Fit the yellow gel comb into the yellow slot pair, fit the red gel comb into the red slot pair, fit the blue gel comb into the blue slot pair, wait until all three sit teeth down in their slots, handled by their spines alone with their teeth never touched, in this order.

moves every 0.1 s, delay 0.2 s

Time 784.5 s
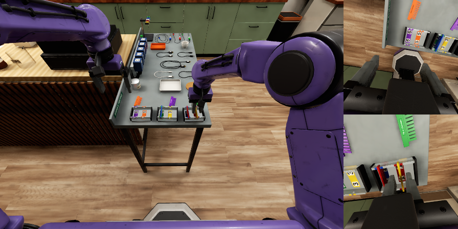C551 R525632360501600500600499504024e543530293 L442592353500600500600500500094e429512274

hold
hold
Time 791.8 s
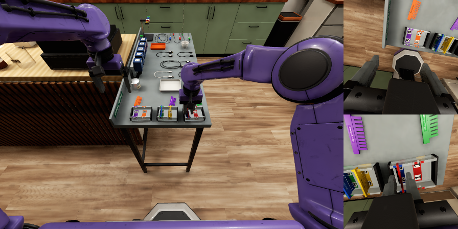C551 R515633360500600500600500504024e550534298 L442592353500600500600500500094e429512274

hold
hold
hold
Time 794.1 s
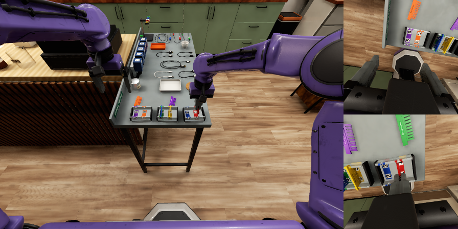C551 R525625360500600500600500504003e557529294 L442592353500600500600500500094e429512274

R500507500
R500506500
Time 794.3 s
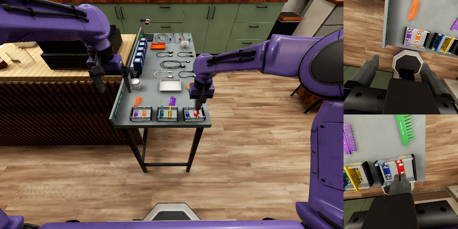C551 R525626360500600500600500504003e557530295 L442592353500600500600500500094e429512274

R500506500
R500506500
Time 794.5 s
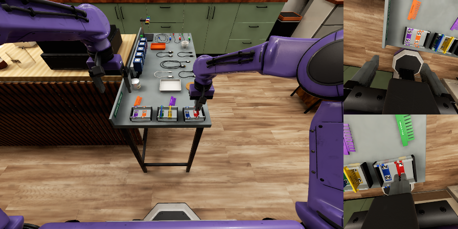C551 R525628360500600500600500504003e557530295 L442592353500600500600500500094e429512274

R500507500
R500507500
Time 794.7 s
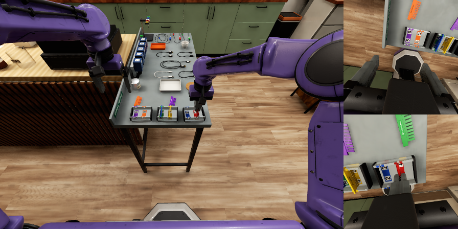C551 R526629360500600500600500504003e557531295 L442592353500600500600500500094e429512274

R500507500
R500506499
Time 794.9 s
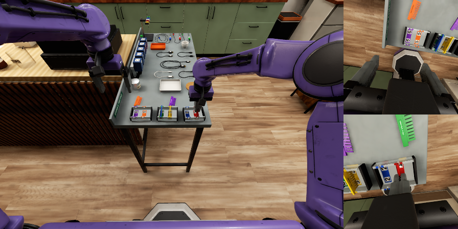C551 R525630360500600500600500504003e557531296 L442592353500600500600500500094e429512274

R500506499
R500506500
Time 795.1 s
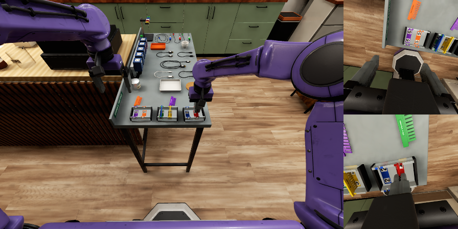C551 R525631360500600500600500504003e556532296 L442592353500600500600500500094e429512274

R500506500
R500504500
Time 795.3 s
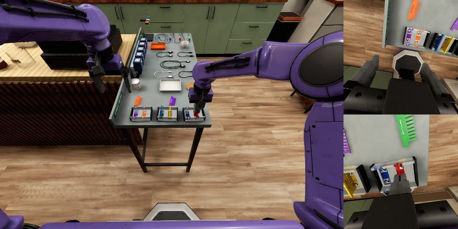C551 R525632360500600500600500504003e556532297 L442592353500600500600500500094e429512274

R500502500
hold
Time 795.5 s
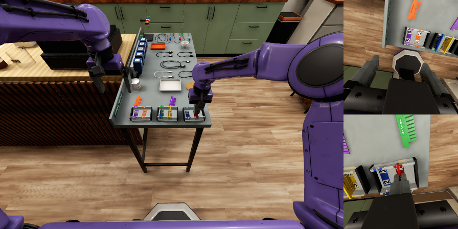C551 R525633360500600500600500504003e556532297 L442592353500600500600500500094e429512274

hold
R500501500500500500521
hold
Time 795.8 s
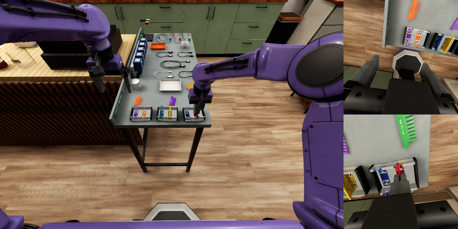C551 R526633360500600500600500504003e556533297 L442592353500600500600500500094e429512274

hold
hold
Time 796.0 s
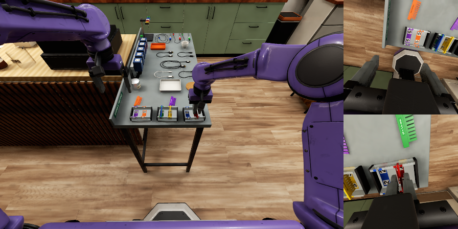C551 R525634360500600500600500504024e556533297 L442592353500600500600500500094e429512274

R500497500
R500493500
R498485500
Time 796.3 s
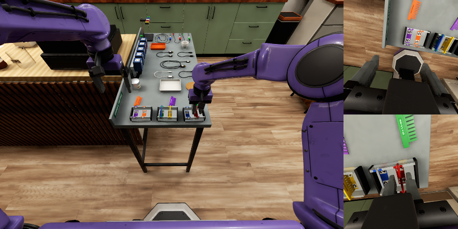C551 R526634360500600500600500504024e556533297 L442592353500600500600500500094e429512274

R495476500501501500500e502491493
R484472499
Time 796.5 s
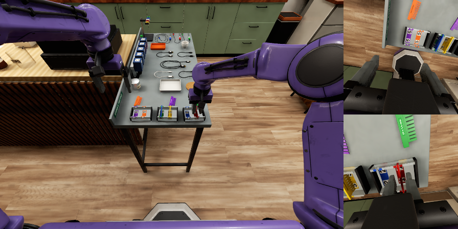C551 R525632360500600500600500504024e556532296 L442592353500600500600500500094e429512274

R469473499500502499500
R454480500
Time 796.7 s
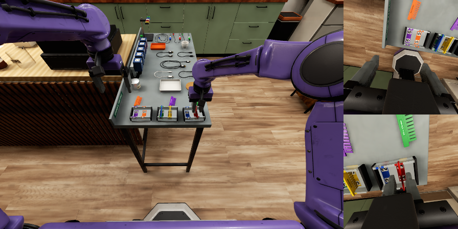C551 R524628360500600501600500504024e556530295 L442592353500600500600500500094e429512274

R445489501500502499500 L499500500
R441497500500502500500
